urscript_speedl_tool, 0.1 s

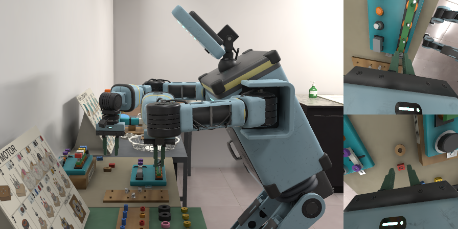R -239 430 1642, 0 100 0, -100 0 0, 34. L -39 418 1458, 0 100 0, 100 0 5, 11. Base. Camera 1297, 0 16 99, 100 -2 0

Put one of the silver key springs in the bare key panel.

speedl(in_tool([0.000, 0.000, 0.000, 0.00, 0.00, 0.00]), a=5) # right
rq_move(177) # right
speedl(in_tool([0.000, 0.000, 0.000, 0.00, 0.00, 0.00]), a=5) # left
rq_move(255) # left
set_base([0.000, 0.000, 0.00])
